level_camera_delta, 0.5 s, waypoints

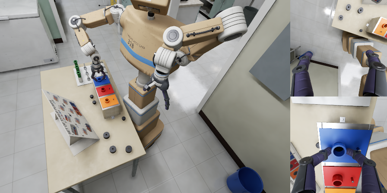R -287 940 911, 0 100 0, 91 0 41, 30, tips 0 -23 146, 0 24 146. L 109 576 461, 0 100 0, -70 0 71, 126, tips 0 75 146, 0 -74 147. Base. Camera 1093, 8 78 63, 100 -10 0

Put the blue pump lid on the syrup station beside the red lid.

R500499500500500500521t500489500i500510500 L500500500500500500500 B500500500
